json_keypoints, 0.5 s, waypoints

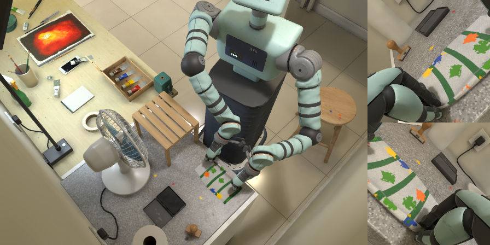R 471 95 885, 3 -1 -100, 97 -24 3, 0, tips 13 30 105, 18 41 105, 3 41 105. L 512 241 885, 1 0 -100, -97 25 -1, 0, tips 12 -31 106, 18 -42 105, 3 -41 106. Base. Camera 994 327 2171, -41 -30 -86, -57 82 -1
{"right": {"points": [468.2, 95.8, 1005.0, 461.6, 97.2, 884.8, 481.0, 92.3, 885.3], "thumb": [12.7, 30.2, 105.1], "index": [18.2, 41.4, 105.1], "middle": [3.0, 40.6, 105.3]}, "left": {"points": [510.6, 241.1, 1004.8, 502.4, 243.2, 884.7, 521.8, 238.2, 885.0], "thumb": [12.5, -31.0, 105.6], "index": [18.1, -42.0, 105.3], "middle": [3.1, -40.5, 105.7]}, "base": [0.0, 0.0, 0.000]}

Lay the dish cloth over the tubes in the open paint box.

{"right": {"points": [474.4, 93.9, 1022.4, 467.7, 95.3, 902.2, 487.1, 90.4, 902.7], "thumb": [15.9, 59.1, 92.3], "index": [15.6, 25.0, 96.9], "middle": [4.2, 29.7, 100.2]}, "left": {"points": [516.3, 239.4, 1022.1, 508.1, 241.5, 902.0, 527.5, 236.5, 902.3], "thumb": [16.3, -65.0, 90.3], "index": [15.3, -22.1, 95.5], "middle": [4.2, -28.5, 100.0]}, "base": [0.2, 0.0, 0.000]}
